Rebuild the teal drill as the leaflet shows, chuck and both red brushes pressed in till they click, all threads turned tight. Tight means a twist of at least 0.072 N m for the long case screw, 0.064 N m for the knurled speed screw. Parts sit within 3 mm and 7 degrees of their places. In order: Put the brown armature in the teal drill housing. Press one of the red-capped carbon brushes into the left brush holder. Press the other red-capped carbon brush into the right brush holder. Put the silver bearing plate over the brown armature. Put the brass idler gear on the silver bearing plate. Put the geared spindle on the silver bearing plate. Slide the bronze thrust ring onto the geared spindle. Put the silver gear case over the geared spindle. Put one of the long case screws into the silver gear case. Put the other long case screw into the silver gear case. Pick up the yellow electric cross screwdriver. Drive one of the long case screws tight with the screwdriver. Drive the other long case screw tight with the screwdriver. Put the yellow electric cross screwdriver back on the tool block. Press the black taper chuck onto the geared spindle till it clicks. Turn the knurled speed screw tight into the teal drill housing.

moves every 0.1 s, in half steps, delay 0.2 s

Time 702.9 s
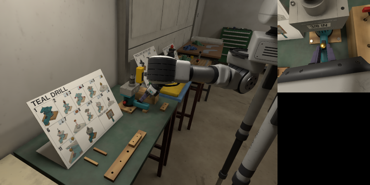C528 R511633471446582519533500594020e520550379

R468500506
R499500492
R529498482
R539498485
R523500498e499496509
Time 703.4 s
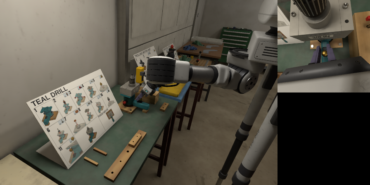C528 R506633473446582519534500594020e520551379

R502502506
R496500506
hold
hold
hold
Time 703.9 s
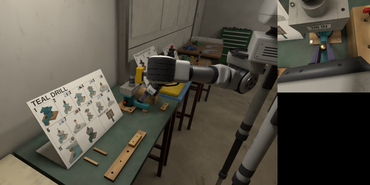C528 R510633472446582519533500594020e520550379

R491498504
R485494506501500502480
R487496505
hold
R500500504500502500500
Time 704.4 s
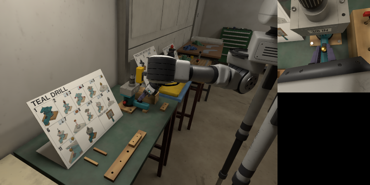C528 R508632472445581519533500594020e520550380

R500500504500504500500
R500500504500516500500
R500500504500528500500
R502500506502534499500
R502500506502534499500
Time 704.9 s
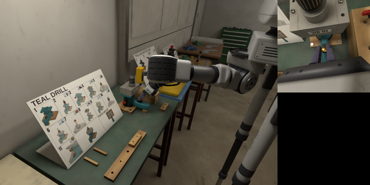C528 R508632472447582523540501592017e520549378

R501500504500534500500e516478474
R503500503500530500500
R503500503500526500500
R503500503500520500500
R503500501500512500500
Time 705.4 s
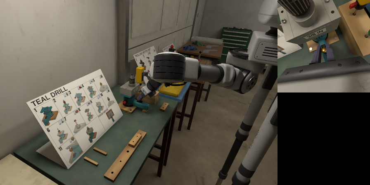C528 R508632473455581537564500577017e524545371

hold
hold
R503500501500500500510
R503500501500500500506
hold
hold
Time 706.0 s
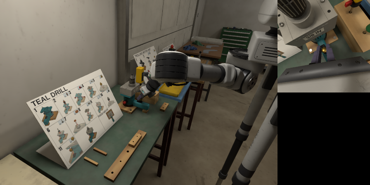C528 R508632473458581540569500572017e525544369

hold
hold
hold
hold
R501490497
R505480496500500500503
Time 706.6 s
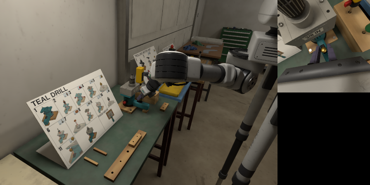C528 R508632473458581540569500572023e525544369

R508464493e514462492
R511450489500500500511e520468479
R514438486e524488463
R516430485500500500511e526492457
R516424485e527492459
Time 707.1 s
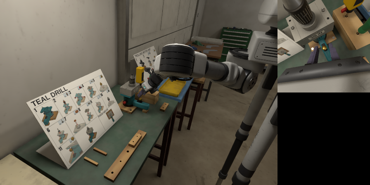C528 R510623471458581540569500572034e528538366

R516420487500500500511e527488464
R515424488e523500465
R512430487500500500503e522500470
R511448489e518494480
R506464493
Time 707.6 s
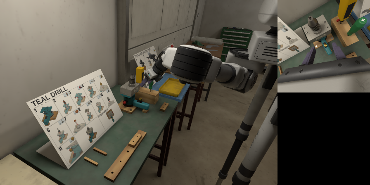C528 R515603467458581540569500572060e535536356

R504482499
hold
hold
hold
hold
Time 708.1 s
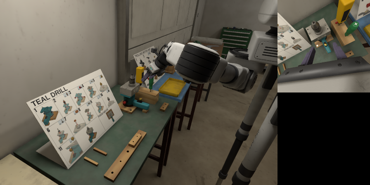C528 R516596466458581540569500572059e538535353

hold
hold
hold
hold
hold
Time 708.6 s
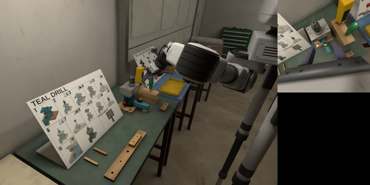C528 R516596466458581540569500572059e538535353

done
